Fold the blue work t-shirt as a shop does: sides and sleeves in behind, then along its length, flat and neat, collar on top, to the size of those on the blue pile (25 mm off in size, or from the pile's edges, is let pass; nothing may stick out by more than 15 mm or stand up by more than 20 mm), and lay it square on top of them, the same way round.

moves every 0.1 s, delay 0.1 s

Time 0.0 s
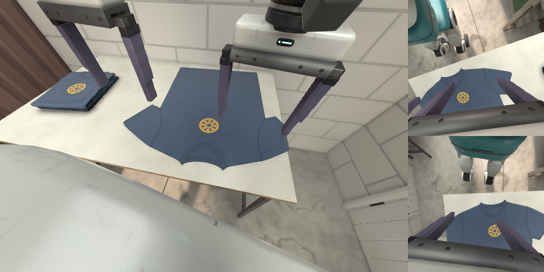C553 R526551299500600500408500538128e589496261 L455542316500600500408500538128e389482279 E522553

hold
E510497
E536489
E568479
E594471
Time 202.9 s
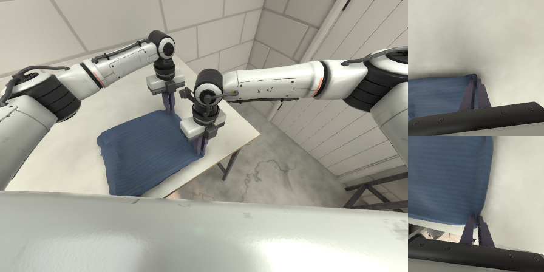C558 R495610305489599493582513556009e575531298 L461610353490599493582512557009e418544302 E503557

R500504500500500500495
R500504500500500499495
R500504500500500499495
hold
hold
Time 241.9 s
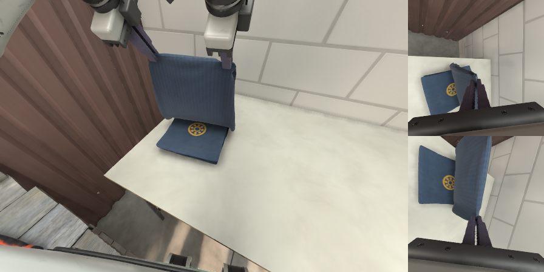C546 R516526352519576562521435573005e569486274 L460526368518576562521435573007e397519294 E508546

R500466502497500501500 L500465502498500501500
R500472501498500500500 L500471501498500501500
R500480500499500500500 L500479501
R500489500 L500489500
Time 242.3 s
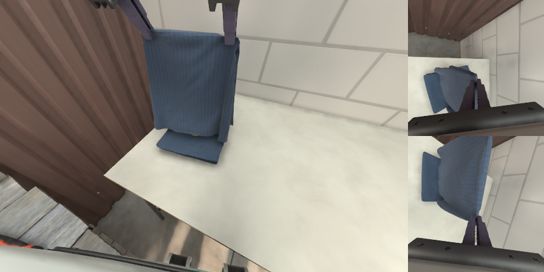C546 R516514352518578559522438575005e564483273 L460513369517579559522438575007e404511296 E508546

R500496500 L500497500500500500500
hold
hold
hold
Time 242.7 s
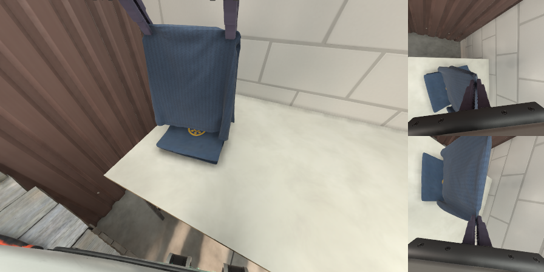C546 R516513352518578560522438575005e564483272 L460513369517579559522438575007e404510296 E508546

R500501500499500500500
hold
R500500500
hold
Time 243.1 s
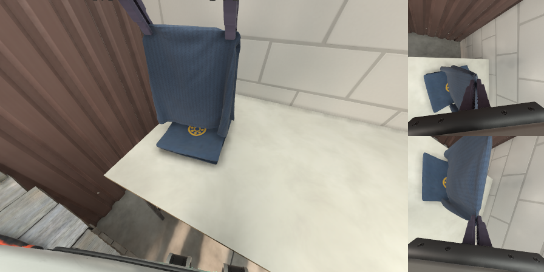C546 R516513352518579559522439576005e563483272 L460513369517579559522438575007e404510296 E508546

hold
L500500500499500500500
B500500495
B500500485
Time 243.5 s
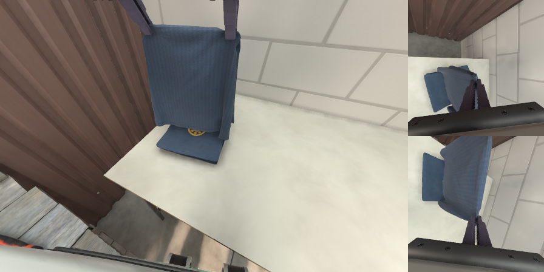C546 R516513352518579559522438576005e563483272 L460513369517579559522439576007e404510296 E508546

B500500474
R502500500 B500500463
L501499500 B500500453
L502499500 B500500444
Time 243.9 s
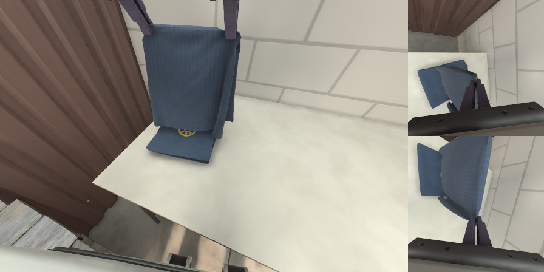C546 R516513352518579559522438576005e564483272 L460513369517579559522439576007e404510296 E508546

R501500500 B500500437
L501500500 B500500431
R501499499500501500500 B500500426
R501499499 B500500424
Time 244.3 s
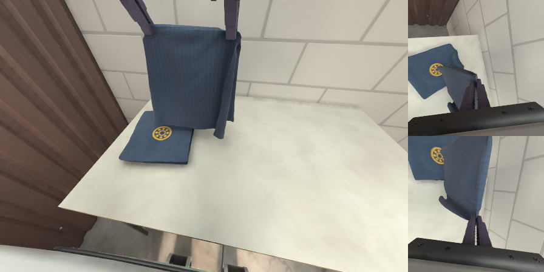C546 R517513352518579559522439576005e564483272 L461513369517579559522439576007e405510296 E508546

B500500423
B500500424
B500500426
B500500430
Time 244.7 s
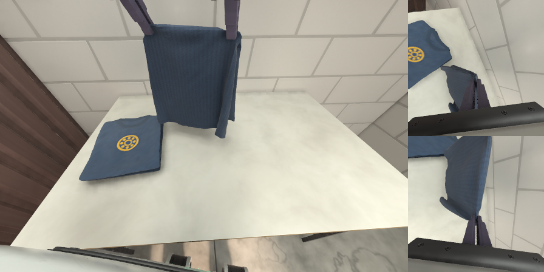C546 R517513352518579559522439576005e564483272 L461513369517579559522439576007e405510296 E508546

B500500436
B500500443
B500500451
R499500500 B500500461
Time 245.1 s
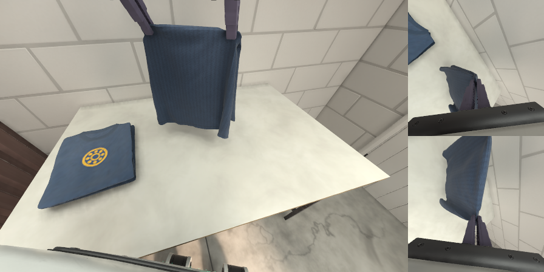C546 R517513352518579559522439576005e564483272 L461513369517579559522439576007e405510296 E508546

L499500499 B500500472
L498500499 B500500483
R498500500 L497500500
L498499500
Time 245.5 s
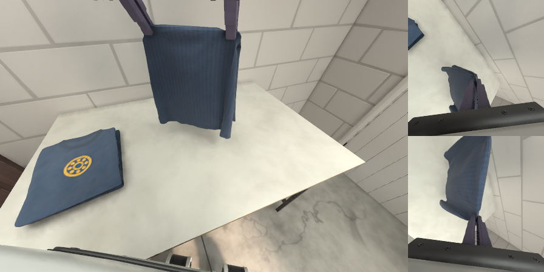C546 R516513352518579559522439576005e563483273 L460513369517579559522439576007e404510296 E508546

hold
hold
hold
hold
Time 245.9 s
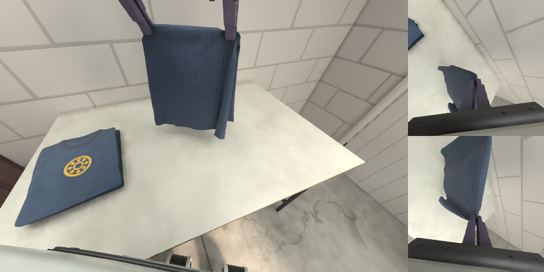C546 R516513352518579559522439576005e563483273 L460513369517579559522439576007e404510296 E508546

hold
hold
hold
hold
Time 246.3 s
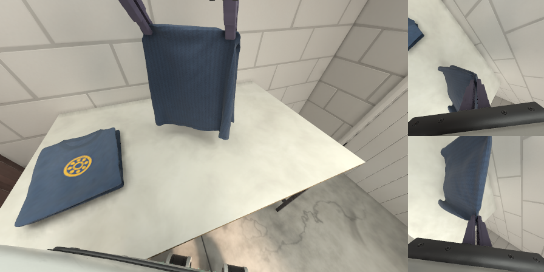C546 R516513352518579559522438576005e563483273 L460513369517579559522439576007e404510296 E508546

hold
hold
hold
hold
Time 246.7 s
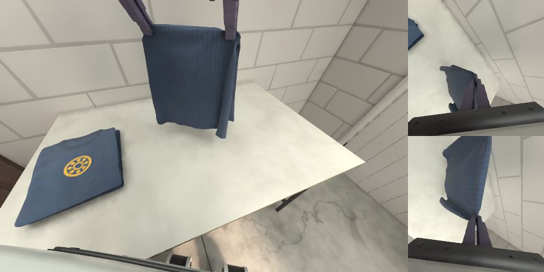C546 R516513352518579559522438576005e563483273 L460513369517579559522439576007e404510296 E508546

hold
hold
hold
hold
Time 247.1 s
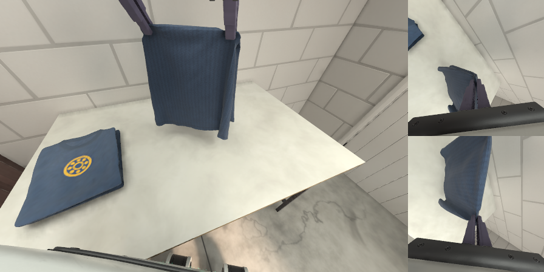C546 R516513352518579559522438576005e563483273 L460513369517579559522439576007e404510296 E508546

hold
hold
hold
hold
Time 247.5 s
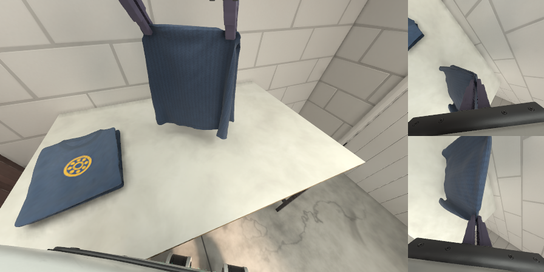C546 R516513352518579559522438576005e563483273 L460513369517579559522439576007e404510296 E508546

hold
hold
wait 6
R500497500 L500497500
R500491500e500491500 L500491500e500491500
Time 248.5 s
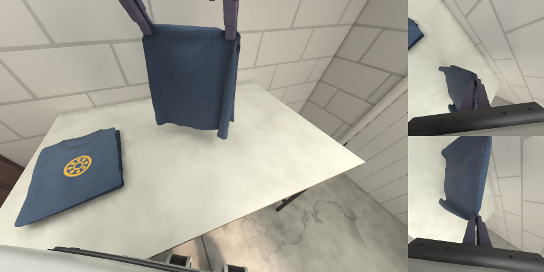C546 R516512352518579559522439576005e563483272 L460512369517579559522439576007e404510296 E508546

R500483500e501482500 L500483500e499483500
R500477499e500477500 L500477499e500477500
R500474499e498477499 L500473499e502475500
R500475500e498478499 L500475500e502476500
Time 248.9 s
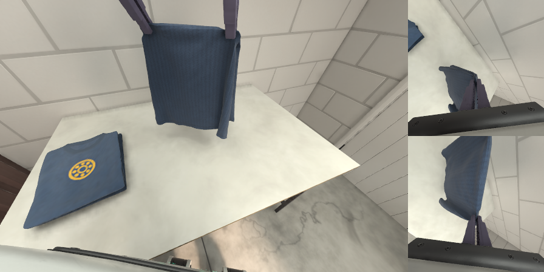C546 R516512352518579559522439576005e562482272 L460511369517579559522439576007e405509296 E508546

R500478500e499479500 L500478500e501479500
R500479500e500480500 L500480500e500480500
R500480500e500480500 L500480500e500480500
R500483500e502481501 L500483500e498482500
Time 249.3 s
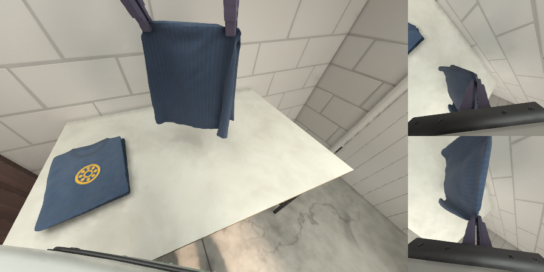C546 R516511352518579559522439576005e562482272 L460511369517579559522439576007e405509296 E508546

R500489500e503484501 L500489500e497487500
hold
hold
hold
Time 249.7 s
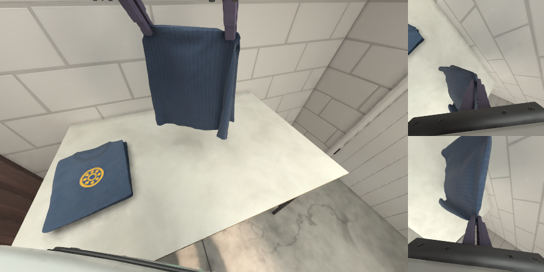C546 R516513352518579559522439576005e563483273 L460513369517579559522439576007e404510296 E508546

hold
R500499499
hold
R500500500 L500500500
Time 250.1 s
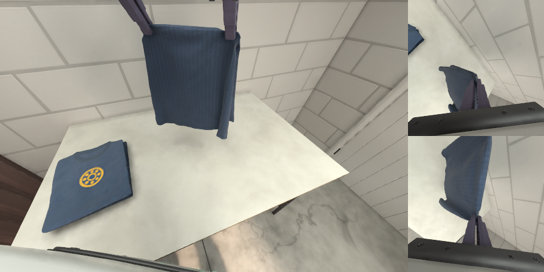C546 R516513352518579559522438576005e563483273 L460513369517579559522439576007e404510296 E508546

R497504496498502501500 L498505499498502501500
R493510491496504502500 L494510498496504502500
R487517485495506503500 L490517497495506503500
R483522480493507504500 L488522495493507504500
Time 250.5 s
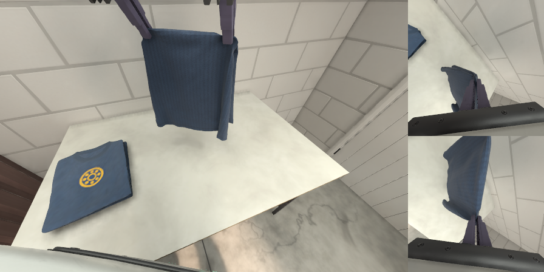C546 R513517349519582554528443577005e561484273 L458517368518582554528443577007e403512296 E508546

R481523478492508505500 L488524493491508505500
R482523477491509506500 L488523493491508505500
R482522477491509505500 L489522492492508505500
R481521477491508505500 L489521491492509505500
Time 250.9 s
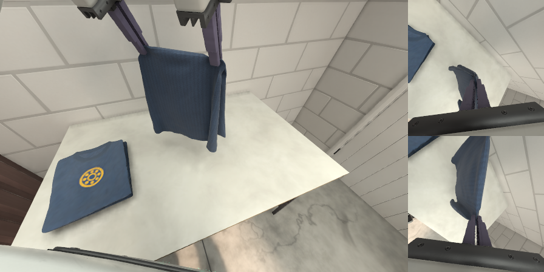C546 R505527339518590541542455579005e555486275 L453527365518590541541456580007e401515296 E508546

R481519476491508505500 L489520491491509505500e497499498
R481518476491508505500 L490519491491508505500e496495496
R481517476492508505500 L490516490492508505500e497495497
R481516475492508505500 L490515489492508505500e498494497
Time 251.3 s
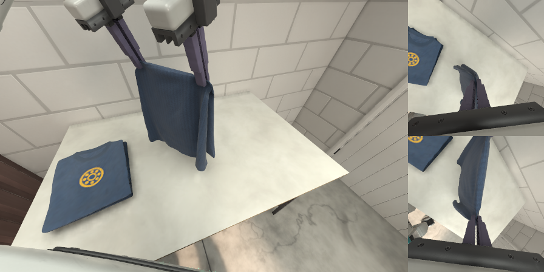C546 R496536328516595527554469578005e551489277 L448536361515595527554469578007e400514294 E508546

R482514474491509505500 L491514489491508505500e500492497
R482512474491509506500e493502501 L492512489491508505500e501492498
R481510474492508506500e495497498 L492510488492509506500e502492499
R480508473492508507500e498498499 L492508487493509507500e503491499
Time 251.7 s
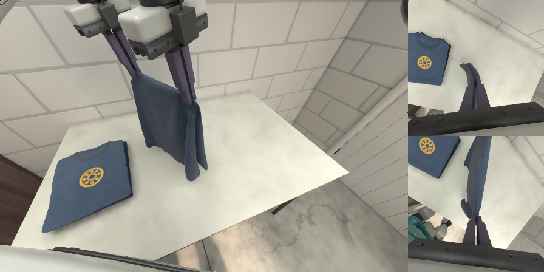C546 R488542317510599513566484573005e548490277 L444542356510599513566484574007e400511293 E508546

R479507470493508508500 L492506485493508508500e503490498
R478506467493508509500 L493505483493508509500e503489497
R476504465493509509500 L493504479494509509500e500489496
R475503463493509510500 L493504476494509509500e498489494
